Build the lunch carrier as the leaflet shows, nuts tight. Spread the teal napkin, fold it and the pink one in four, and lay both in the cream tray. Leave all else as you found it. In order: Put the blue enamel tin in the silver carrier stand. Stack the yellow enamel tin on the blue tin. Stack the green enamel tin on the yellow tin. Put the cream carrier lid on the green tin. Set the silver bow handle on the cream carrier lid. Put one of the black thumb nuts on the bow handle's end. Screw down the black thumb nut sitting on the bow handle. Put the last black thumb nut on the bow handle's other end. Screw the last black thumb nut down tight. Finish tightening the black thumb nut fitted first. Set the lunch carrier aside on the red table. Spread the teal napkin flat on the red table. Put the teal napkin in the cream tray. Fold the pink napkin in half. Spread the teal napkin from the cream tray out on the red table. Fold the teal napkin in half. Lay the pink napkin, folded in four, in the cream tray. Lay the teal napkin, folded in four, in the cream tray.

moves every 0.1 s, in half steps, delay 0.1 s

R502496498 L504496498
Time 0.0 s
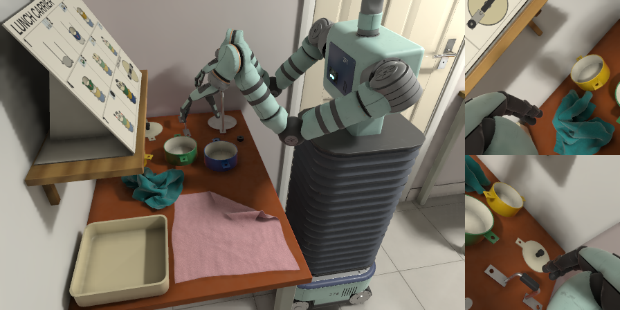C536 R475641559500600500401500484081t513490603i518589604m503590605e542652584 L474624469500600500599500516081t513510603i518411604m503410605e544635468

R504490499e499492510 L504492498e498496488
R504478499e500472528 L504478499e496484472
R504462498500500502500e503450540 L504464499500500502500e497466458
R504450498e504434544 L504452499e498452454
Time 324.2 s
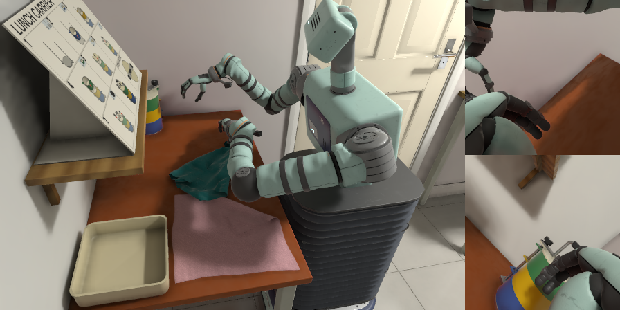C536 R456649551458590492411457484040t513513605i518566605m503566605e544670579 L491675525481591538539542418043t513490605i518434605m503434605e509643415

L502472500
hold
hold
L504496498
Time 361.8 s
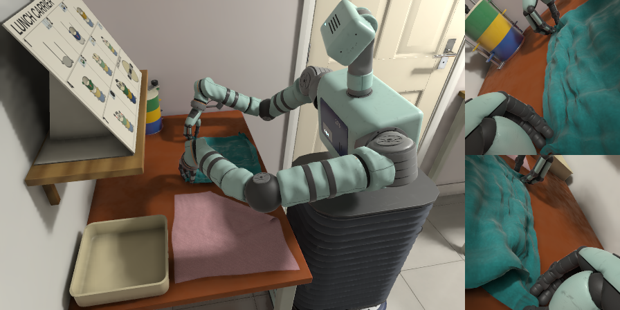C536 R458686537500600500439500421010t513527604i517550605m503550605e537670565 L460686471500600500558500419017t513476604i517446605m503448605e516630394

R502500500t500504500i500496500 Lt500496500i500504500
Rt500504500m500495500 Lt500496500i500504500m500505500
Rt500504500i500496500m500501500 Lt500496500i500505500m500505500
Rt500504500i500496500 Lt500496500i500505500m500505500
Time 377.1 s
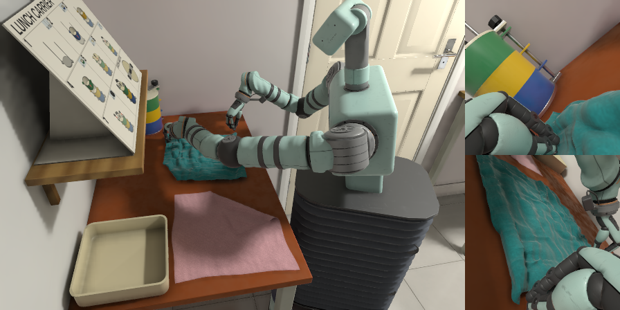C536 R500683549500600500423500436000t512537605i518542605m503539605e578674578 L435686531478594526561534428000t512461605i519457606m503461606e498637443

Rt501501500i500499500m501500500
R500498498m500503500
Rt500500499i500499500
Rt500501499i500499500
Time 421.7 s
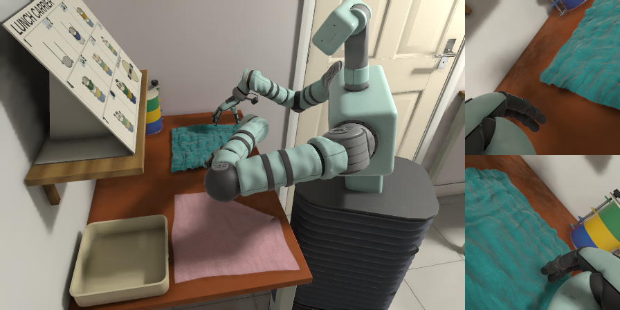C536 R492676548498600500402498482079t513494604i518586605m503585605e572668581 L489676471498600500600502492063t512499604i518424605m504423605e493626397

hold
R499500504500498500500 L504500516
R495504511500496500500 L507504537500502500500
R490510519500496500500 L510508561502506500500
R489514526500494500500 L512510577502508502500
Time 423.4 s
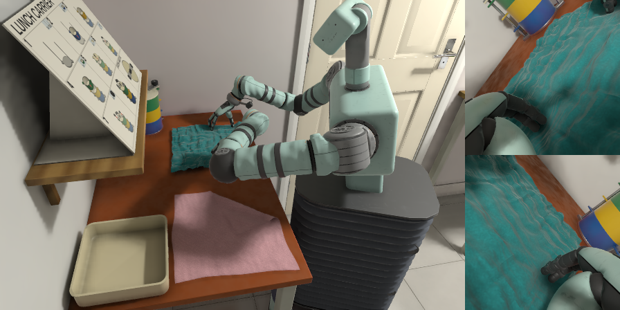C536 R487687557499600500404499474079t513494604i518586605m503585605e575671579 L492686500498600501599502483063t512499604i518424605m504423605e494636425

L501500496
L502500484
L504500471
Rm501500501 L506500465
L505500463
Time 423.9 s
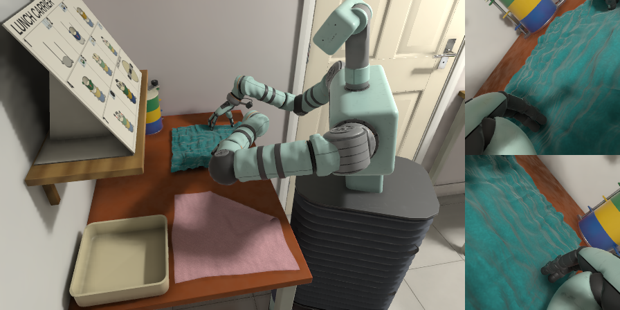C536 R487687557499600500404499474079t513493604i518586605m503585605e575671579 L493686498498600501599502483063t514498604i518424605m504423605e493636422

L505500463
Rt498500500 L506500467t497500500
L503500477t495501500
Lt494501500
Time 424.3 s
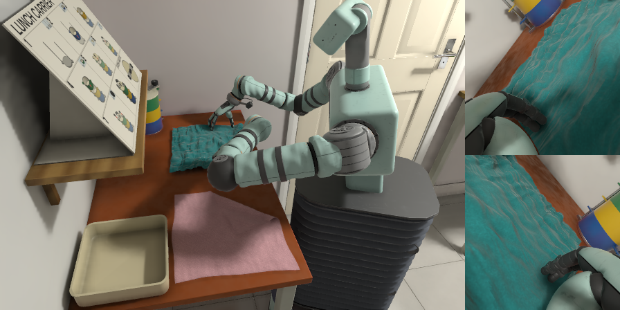C536 R487686557499600500404499474080t515493604i518586605m504585605e575671579 L494686491498600501599502484062t516497604i518424605m504423605e493636416

Rt497501500 Lt494501500
Lt493501500
R502500500t496499499i500501499m500502500 L501496496t493503500i500498501m500498500
R502482498i500501500 L499480496t493504500
R501464494500496500500t497498499 L496462499500502500500i500498500
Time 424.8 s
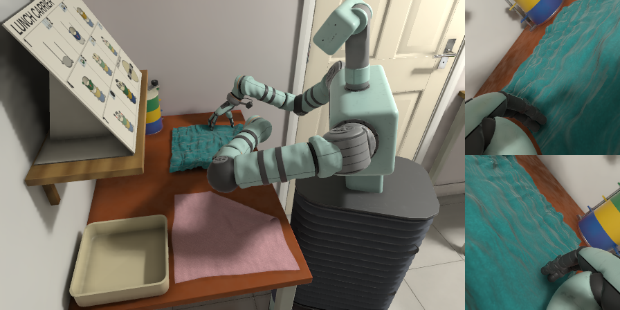C536 R487686557499600500403499474080t513493604i518585605m504586605e575671579 L494686490498600501599502484063t512499605i518423605m504423605e493635415

R507462479500484500500t500499500i500501500 L484464502500512500500t502501500
R515472462500472500500t502499500 L470474502500522502500t503499500
R518486451500466500500 L460486501500526502500t504499500
R517494447500464500500e487504492 L456494502500528500500
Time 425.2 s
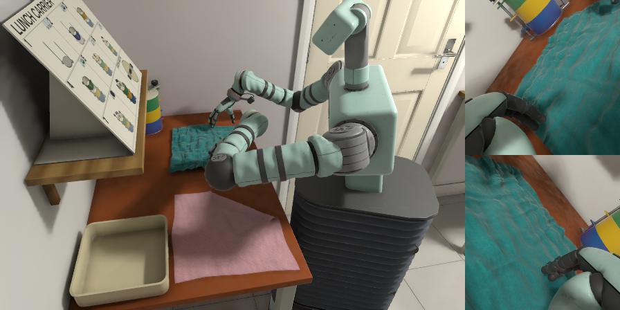C536 R488680553499600500407499463081t511492604i518586605m504587605e573668582 L490680490498600501597502475067t511501605i518421605m504421605e492632412

R517496447500462500500e484506488 L456498504500530500500
R517496447500462500500 L456498504500528500500
R517496447498462500500 L456496504502528500500
R517496447500462498500 L458496505502530500500
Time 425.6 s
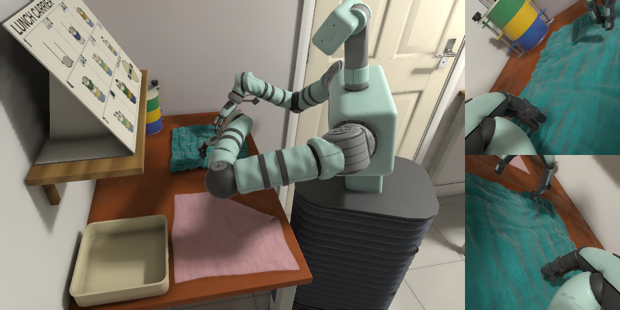C536 R492680542499600500421499438081t513491604i518586605m504587605e570669580 L480680491498600500589502455067t513501605i518421605m504421605e493632406

R517496447500464498500 L456496504500530502500
R517496447498464500500 L456498504500528502500
R518496449498462500500e478504483 L458498503500528500500
R518496449500462500500e473502481 L456496504500530500500
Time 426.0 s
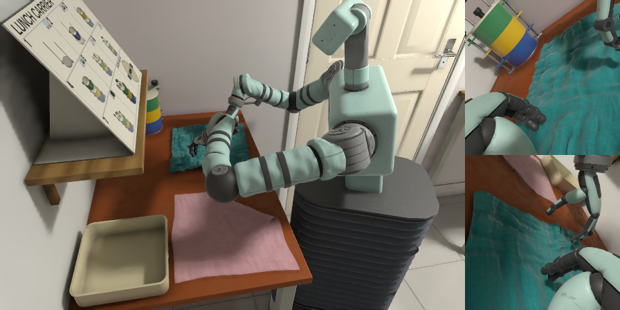C536 R496680530499600500442499419081t513491604i518586605m504587605e566668579 L470680492498600501577502436067t513501605i518421605m504421605e493632402

R517496447500464500500e471498481 L456496504502530502500
R517496447500464500500e471498481 L456496504502528502500
R520496449500464500500e469498480 L458496503500528500500
R518496449500464500500 L458496505500528500500
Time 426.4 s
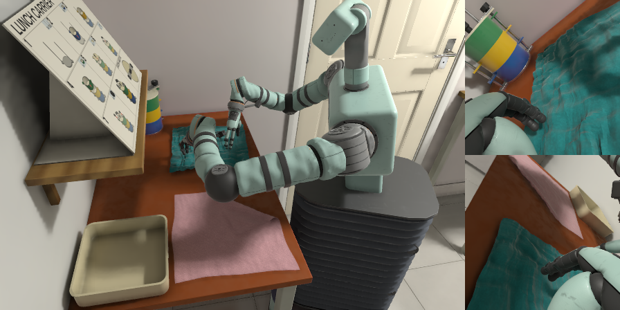C536 R499679519499600500467499406081t513491604i518586605m504587605e561668575 L460680493499600502561502421067t513501605i518421605m504421605e493631402

R516496452500464498500 L458496505500528502500
R517496456500468498500 L462496505500526502500
R514496466498476500500 L474496501500520502500
R509496477498484500500 L484496502502512502500
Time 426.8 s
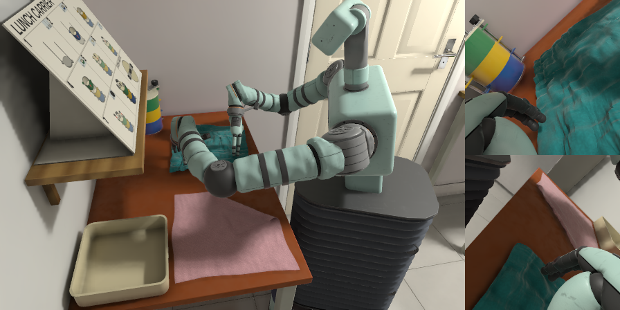C536 R503679509500600500493500400081t513491604i518586605m504587605e554666571 L450679495500600502544502410067t513501605i518421605m504421605e492631407

R507498489500492500500 L494498501500506502500
L500498500
L502496500500500500500
hold
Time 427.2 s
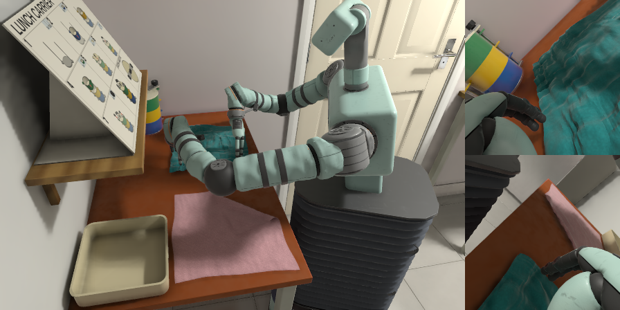C536 R504679506500600500501500400081t513491604i518586605m504587605e552666570 L448679495499600502538503408067t513501605i518421605m504421605e492632408

hold
R502508498498498500500 L498510500498506500500
R502518498498494500500 L494520501496512499500
R502524500 L494524501496512499500
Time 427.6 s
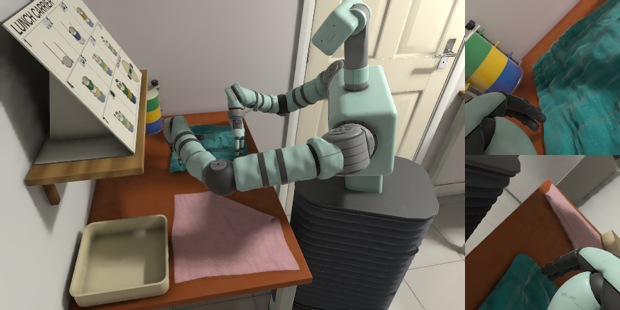C536 R504680505500600499501499400081t513491604i518586605m504587605e553667569 L447680495499600502537502407067t513501605i518421605m504421605e492632409

R502524500500496500500e510518485 L498522502498508500500
R502520500 L500520500
R502514500 L502514500500502500500
R502506500 L502506498
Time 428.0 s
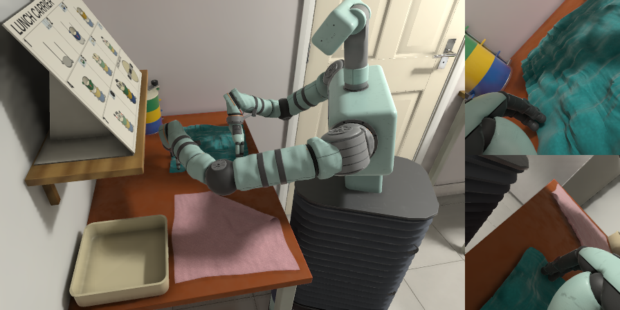C536 R504686505500600498505498400081t513491604i518586605m504587605e555670567 L446686495500600500531500405067t513501605i518421605m504421605e493635412

hold
hold
R514500502 L502502500
R527498503t500501500
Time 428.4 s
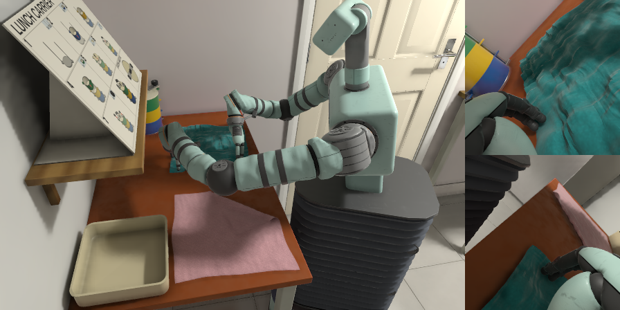C536 R504687505500600498505498400081t513491604i518586605m504587605e556671567 L446686495500600501530501405067t513501605i518421605m504421605e493636413

R535498504m500499500 Lm500499501
R537498505 Lt499499500
R535498506
R531498502
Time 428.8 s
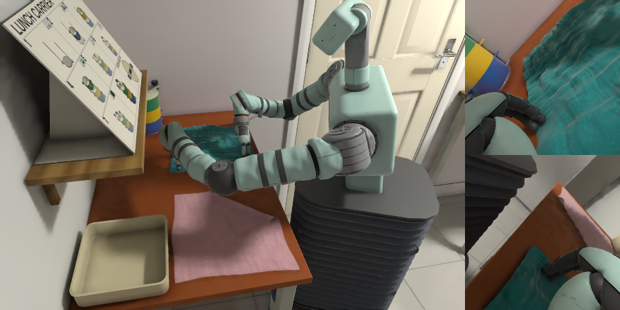C536 R511687506500600499504499400081t512492604i518586605m503587605e560672570 L446686496500600501530501405067t513501605i518421605m503422605e493636413

R518498502
Lm500498500
R502498500t501500500
Lt499500499
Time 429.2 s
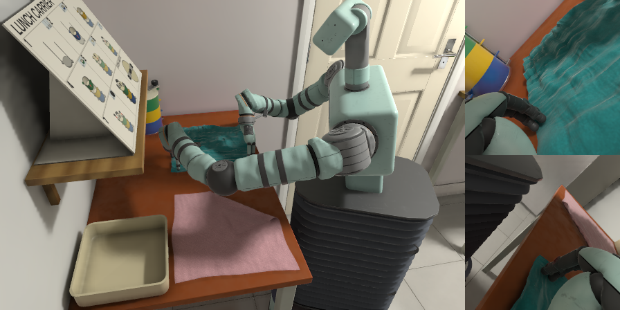C536 R515687507500600499505499400081t512492603i518586605m503587605e563672572 L446687496500600501530501405067t513500605i518421605m503421605e493636413

R502496500t501500499 L504500498t499502499i500498500m500496500
R502480500t501498499i500503499m500502501e492496499 L504482498m500495501
R498462502500502500500t500498500 L504466498498498500500t500502500
R488460514500514500500m500502500 L512460498498488500500m500499500
R475470525500524500500 L526468501500478500500m500502500
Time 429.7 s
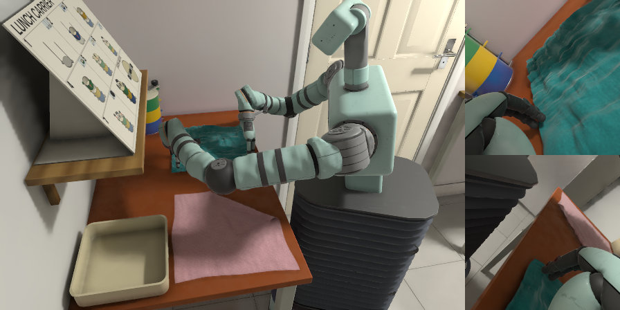C536 R514682508500600499502499400081t513490603i518588605m503589606e561670572 L446682495500600500532500405072t512502604i518419605m503416606e492634412

R466482535500532500500 L532480500500472500500
R463492539500534500500 L534488500500470500500
R461494541500536500500e509502505 L536492501500470500500
R461494541502536500500e506502501 L534494502500468500500
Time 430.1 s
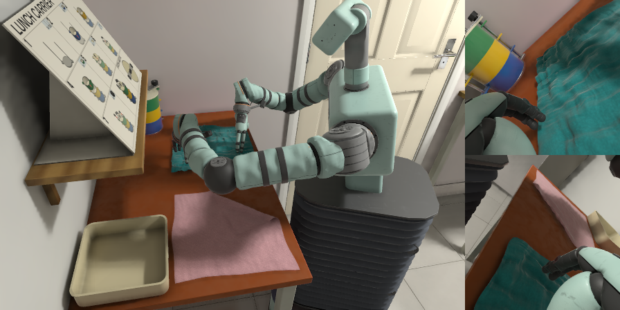C536 R506679516500600498478498402081t513490603i518588605m503589605e561667576 L453679496500600500551500414072t512503604i518419605m503418606e492629407

R461496539502536500500 L534496500500468498500
R461496539500536502500 L536494499502468498500
R461494541500536502500 L536494499500468500500e497492506
R461494541502536500500 L534494500500468500500e497490510
